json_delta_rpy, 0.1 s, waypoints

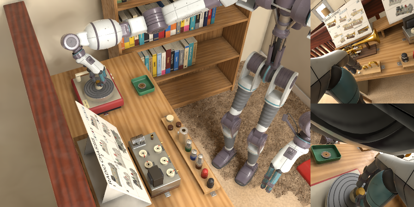R 644 -607 143, 0 -1 -100, -20 98 -1, 18, tips 21 36 153, 34 74 155, 9 74 154. L 556 356 212, 0 0 -100, -100 0 0, 119, tips 21 14 152, 30 -130 154, 6 -130 154. Base. Camera 1369 478 1404, -48 -45 -75, -68 73 0

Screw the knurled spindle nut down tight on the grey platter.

{"right": {"position": {"x": 0.3, "y": 0.2, "z": -1.1}, "rotation": {"roll": -0.1, "pitch": 0.0, "yaw": -0.3}, "grip": 0.00, "thumb": {"thumb_x": 1.0, "thumb_y": 13.0, "thumb_z": -3.0}, "index": {"index_x": -1.0, "index_y": -4.0, "index_z": -2.0}, "middle": {"middle_x": -0.4, "middle_y": -4.3, "middle_z": -1.6}}, "left": {"position": {"x": 0.6, "y": -0.8, "z": -0.3}, "rotation": {"roll": -0.1, "pitch": 0.1, "yaw": 0.0}, "index": {"index_x": 0.0, "index_y": 0.1, "index_z": 0.0}, "middle": {"middle_x": 0.0, "middle_y": 0.1, "middle_z": 0.0}}, "base": {"forward": -0.3, "left": -0.1, "turn_left": 0.0}}
